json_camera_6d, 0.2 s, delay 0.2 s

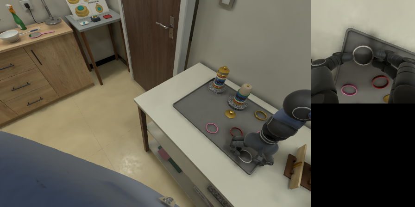R 413 241 693, 1 64 77, -82 -44 38, 49, tips 0 -37 162, 15 34 161, -15 34 161. Camera 704, -1 -64 -77
{"arm": {"position": [0.413, 0.241, 0.693], "rotation": [-0.576, 0.631, -0.519, -0.817, -0.438, 0.375], "gripper": 0.049, "thumb": [0.000, -0.037, 0.162], "index": [0.015, 0.034, 0.161], "middle": [-0.015, 0.034, 0.161]}}

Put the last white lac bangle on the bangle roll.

{"arm": {"position": [0.412, 0.232, 0.684], "rotation": [-0.576, 0.631, -0.520, -0.817, -0.439, 0.373], "gripper": 0.034, "thumb": [0.000, -0.032, 0.159], "index": [0.015, 0.032, 0.159], "middle": [-0.015, 0.031, 0.159]}}
